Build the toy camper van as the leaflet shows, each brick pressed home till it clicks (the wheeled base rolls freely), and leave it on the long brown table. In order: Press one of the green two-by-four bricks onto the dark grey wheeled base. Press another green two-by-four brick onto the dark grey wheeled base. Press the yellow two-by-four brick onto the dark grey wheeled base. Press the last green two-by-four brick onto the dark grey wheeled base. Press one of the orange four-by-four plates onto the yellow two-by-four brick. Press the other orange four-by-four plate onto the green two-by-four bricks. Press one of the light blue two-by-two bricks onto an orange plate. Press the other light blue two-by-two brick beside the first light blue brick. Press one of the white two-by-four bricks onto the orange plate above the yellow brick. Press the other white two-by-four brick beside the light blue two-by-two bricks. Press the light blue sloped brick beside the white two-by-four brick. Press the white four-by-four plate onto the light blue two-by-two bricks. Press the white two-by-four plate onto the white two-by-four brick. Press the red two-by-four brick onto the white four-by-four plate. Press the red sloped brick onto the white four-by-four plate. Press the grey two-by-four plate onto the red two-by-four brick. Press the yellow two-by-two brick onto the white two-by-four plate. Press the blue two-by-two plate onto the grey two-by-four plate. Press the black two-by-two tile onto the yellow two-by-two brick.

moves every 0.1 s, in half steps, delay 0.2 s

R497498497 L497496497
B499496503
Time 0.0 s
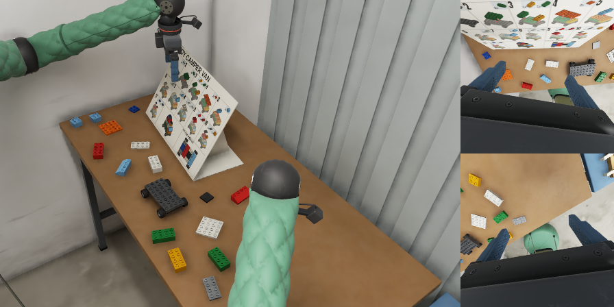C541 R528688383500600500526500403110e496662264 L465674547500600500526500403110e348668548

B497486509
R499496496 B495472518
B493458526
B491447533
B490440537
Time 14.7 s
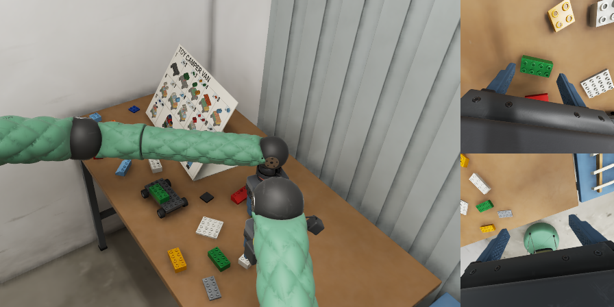C541 R528688372500600500546500411110e523662249 L539739464500600499408500462077e411680468

L500534500
L499524498
L498516499
hold
hold
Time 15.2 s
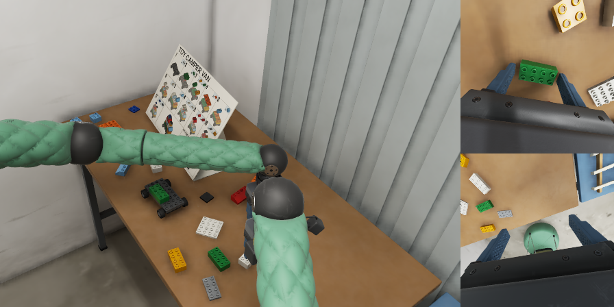C541 R528688372500600500546500411110e523662249 L539747465500600499408500462077e412683465

L498496501502498499460
L498498501502498499460
L498498499500500500460
L498496499500500500490
L498496499500500500490
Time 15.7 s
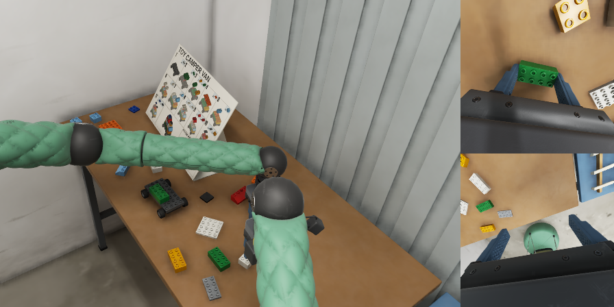C541 R528688372500600500546500411110e523662249 L539747465500600500408500461062e412683465

L498496499500500500490
hold
hold
L498498501
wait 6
L496498501
hold
hold
hold
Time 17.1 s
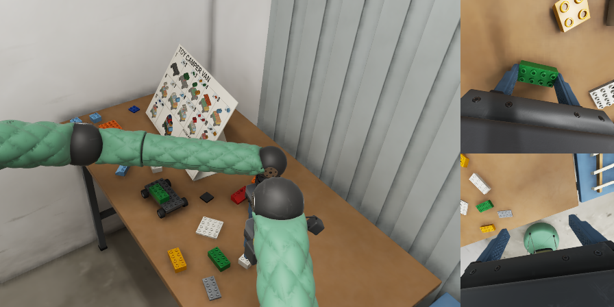C541 R528688372500600500546500411110e523662249 L539747465500600500408500461062e411683466

L488474501500496500500
L474450503500488500500
L441442513500466500500e459496531
L410454520500444500500e430508539
L397466526498430501500
L400474523498428501500
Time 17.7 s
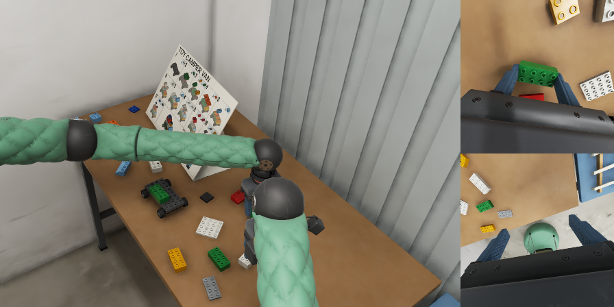C541 R528688372500600500546500411110e523662249 L530739467500600501416500446062e400683473

L407480523498426501500
L409482522500426500500
L414480519499426502500
L412480519499424502500
L412480519500426500500
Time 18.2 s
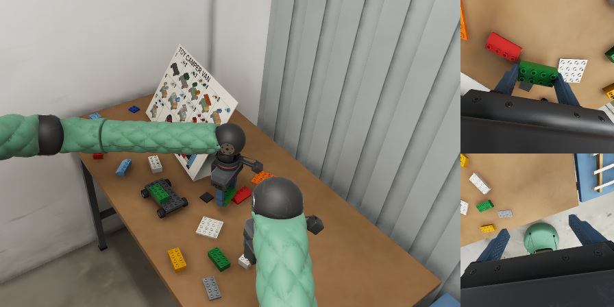C541 R528688372500600500546500411110e523662249 L509734472501600500458501409062e382688479

L410480520500426500500
L404478520500424500500
L400478521499426502500
L404486522499436502500
L412494519501446502500
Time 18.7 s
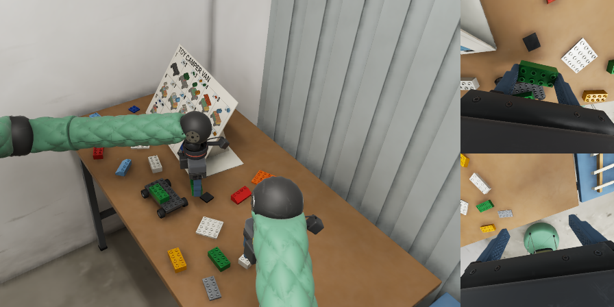C541 R528688372500600500546500411110e523662249 L483729478501600500530500405062e355693482

L437512512500464500500
L466526506500482500500
L488524501
L498510499
L499500498
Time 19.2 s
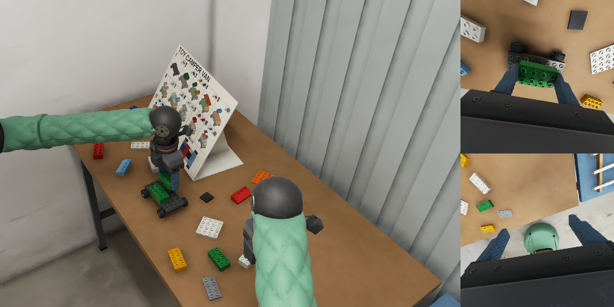C541 R528688372500600500546500411110e523662249 L467731481500600500560500420062e342694482

hold
hold
hold
hold
hold
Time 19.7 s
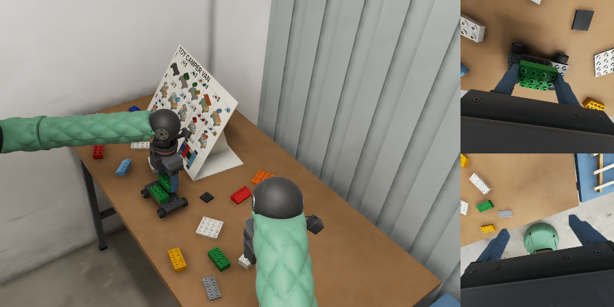C541 R528688372500600500546500411110e523662249 L467733482500600500561500420062e341694482

L501496496
hold
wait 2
L499502496
L501510496
L501516496
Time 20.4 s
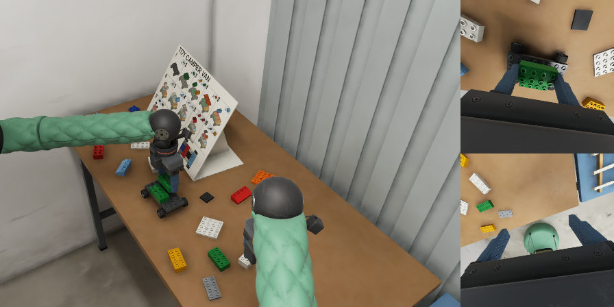C541 R528688372500600500546500411110e523662249 L467733481500600500561500420062e341694481

L499518498
L499516498
L499510498
L499506498
L499504498e510500499
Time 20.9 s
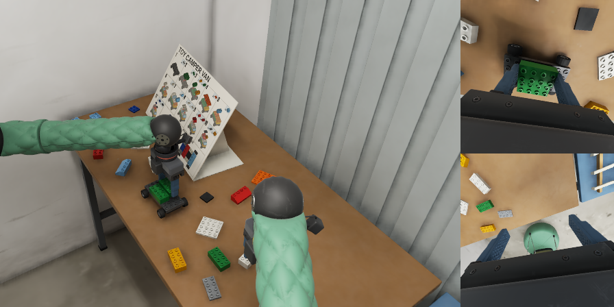C541 R528688372500600500546500411110e523662249 L467737481500600500561500420062e341696481

L496504495
L494502495
L496506495
L498510499
L499516498
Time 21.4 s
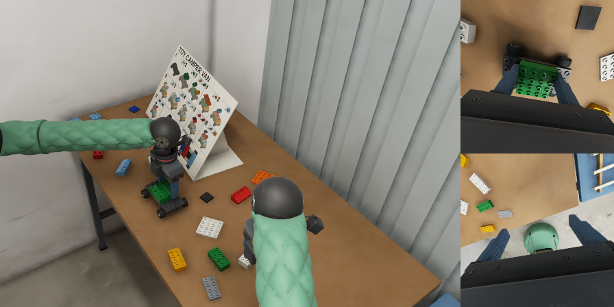C541 R528688372500600500546500411110e523662249 L467739481500600500561500420062e340695481

L499518498
L499518498
hold
L499506498
L499500498
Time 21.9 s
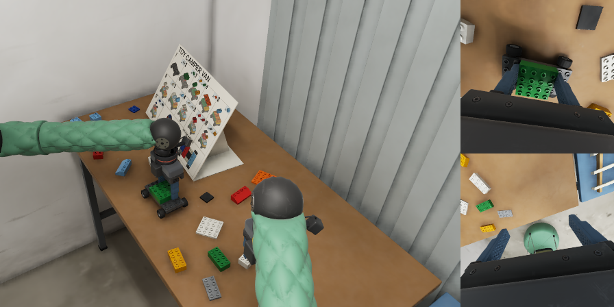C541 R528688372500600500546500411110e523662250 L467739481500600500561500420062e341696480

L498498499
hold
hold
L499498498
hold
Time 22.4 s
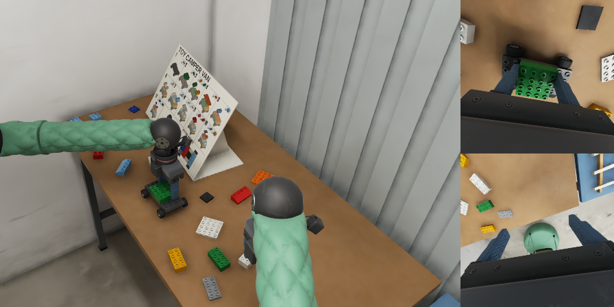C541 R528688372500600500546500411110e523662249 L467739481500600500561500420062e340696480

hold
hold
L499498498500498500514
L499498498500498500511
hold
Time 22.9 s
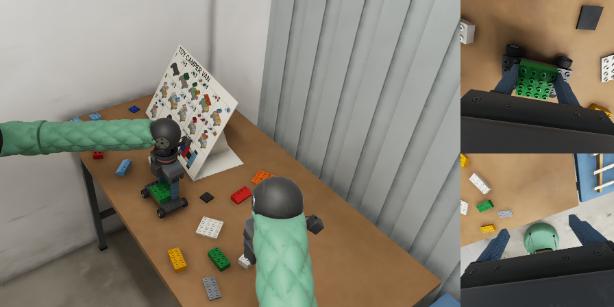C541 R528688372500600500546500411110e523662249 L467739481500600500561500420062e341696480

hold
L499496498500500500504
L499476496
L500446492
L503420476500502500500
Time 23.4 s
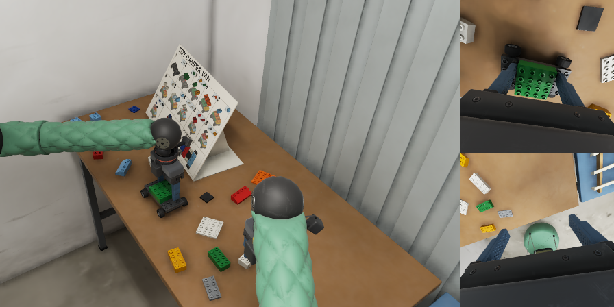C541 R528688372500600500546500411110e523662249 L467738481500600500561500421077e341695481

L507410452e533482513
L514430421500506500500e540474517
L519460394500510500500e549482511
L522498375500514500500e555490503
L521522371500516500500e556514486
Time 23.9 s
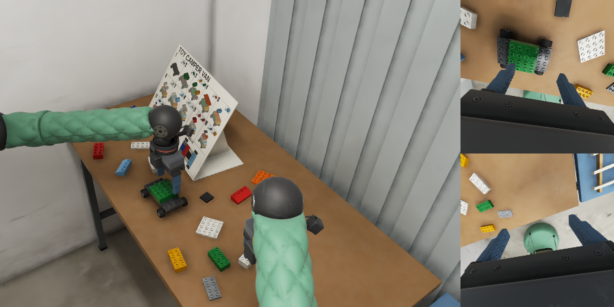C541 R528688372500600500546500411110e523662249 L470722466500600500558500418077e347690484

L521536371500516500500e558534469
L523542370498516501500
L522542377498514501500
L519538388500512500500
L513536415500510500500
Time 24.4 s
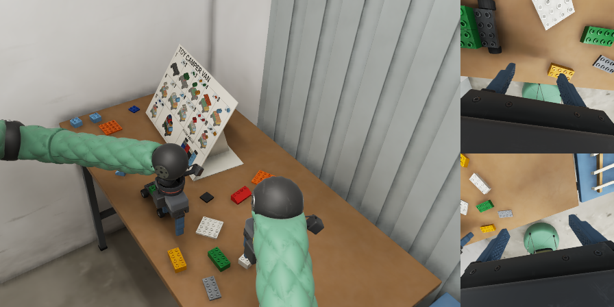C541 R528688372500600500546500411110e523662249 L475730438500600500547500412077e357695480

L508534448
L503526476499502498500
hold
hold
hold
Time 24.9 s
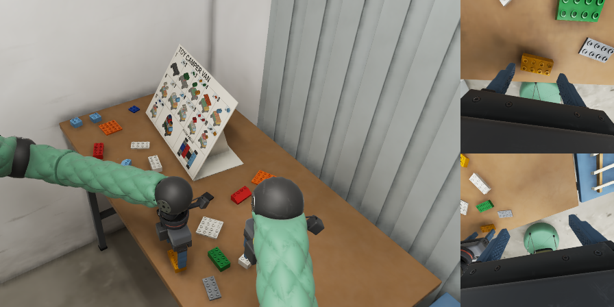C541 R528688372500600500546500411110e523662249 L479738422500600500542500409077e364703472

hold
hold
L498498499
hold
L498498501
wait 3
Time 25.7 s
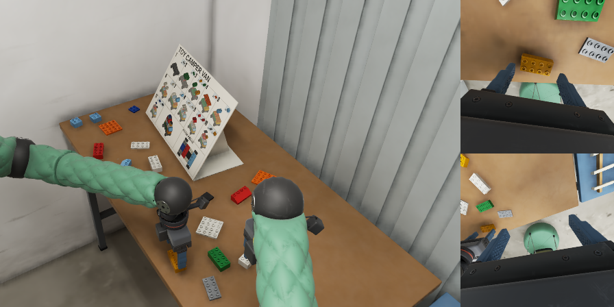C541 R528688372500600500546500411110e523662249 L478738423500600500542500409077e364703472

L498512501
L499528502
L499536502
L500532500
L499522498
L499514498
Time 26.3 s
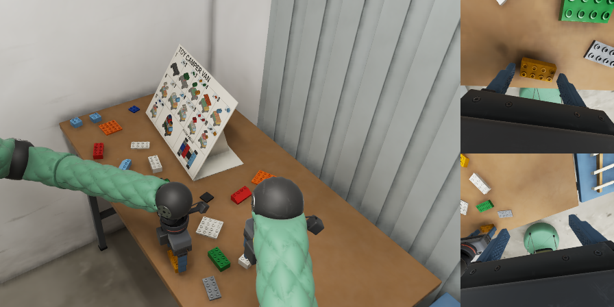C541 R528688372500600500546500411110e523662249 L479745423500600500542500409077e362705471

hold
hold
L498496499
L498496499500500500460
L498496499500500500460
L499496498500500500460
